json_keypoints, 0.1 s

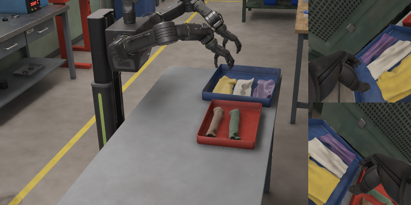R 546 -50 1001, 4 0 -100, 100 -2 4, 56, tips 13 5 105, 18 74 106, 3 74 105, -11 74 102, -23 75 92. L 555 177 1001, 4 0 -100, -100 4 -4, 56, tips 12 -5 105, 18 -74 106, 3 -74 105, -11 -74 102, -23 -75 92. Base. Camera 805 -2048 1757, -27 86 -43, 96 28 -5
{"right": {"points": [540.8, -50.3, 1120.4, 508.2, -49.0, 998.9, 583.8, -50.5, 1002.2], "thumb": [12.7, 5.3, 104.6], "index": [17.8, 73.6, 105.6], "middle": [3.4, 73.6, 105.4], "ring": [-11.0, 73.9, 102.4], "little": [-23.3, 75.2, 91.6]}, "left": {"points": [550.4, 176.9, 1120.5, 517.6, 178.6, 999.0, 593.2, 175.3, 1002.2], "thumb": [12.3, -5.4, 104.5], "index": [17.6, -73.9, 105.7], "middle": [3.0, -73.6, 105.4], "ring": [-11.0, -74.2, 102.0], "little": [-23.1, -75.4, 91.5]}, "base": [0.0, 0.0, 0.000]}

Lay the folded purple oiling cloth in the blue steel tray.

{"right": {"points": [517.0, -76.6, 1130.3, 480.6, -76.2, 1008.8, 562.7, -76.4, 1012.0], "thumb": [12.7, 1.8, 104.6], "index": [17.8, 77.0, 105.6], "middle": [3.4, 77.1, 105.4], "ring": [-11.0, 77.4, 102.4], "little": [-23.3, 78.7, 90.6]}, "left": {"points": [527.5, 175.7, 1130.4, 491.2, 178.1, 1008.9, 573.0, 173.5, 1012.0], "thumb": [12.3, -1.9, 104.5], "index": [17.6, -77.0, 105.7], "middle": [3.0, -77.1, 105.4], "ring": [-10.0, -77.4, 102.0], "little": [-23.3, -79.0, 90.6]}, "base": [0.0, 0.2, 0.000]}
